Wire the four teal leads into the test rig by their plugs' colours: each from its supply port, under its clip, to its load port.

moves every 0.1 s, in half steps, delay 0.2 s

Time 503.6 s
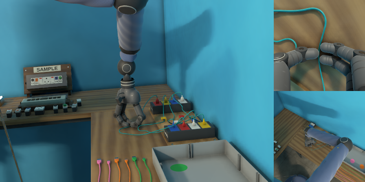C514 R487630634500600500419500559000t500488658i515510660m485511660e495492539

Ri500496500m500496500
Rt500504500i500496500m500496500
Rt500504500
Rt500501500m500497500
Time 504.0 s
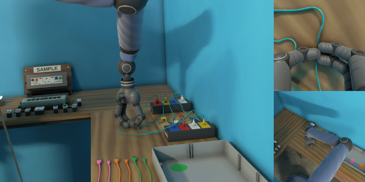C514 R487630634500600500419500559000t500491658i515507660m485506660e495492539

Rt500502499i500498499m500498499
Rt500503498i500497498m500497498
hold
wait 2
R496498500
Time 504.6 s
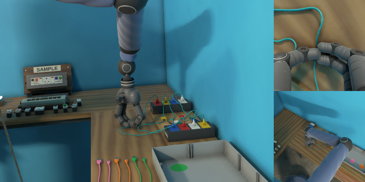C514 R487630634500600500419500559000t500491659i515506660m485505660e495492539

R496490500
R496476502
R498466501
R498474501
R498488501
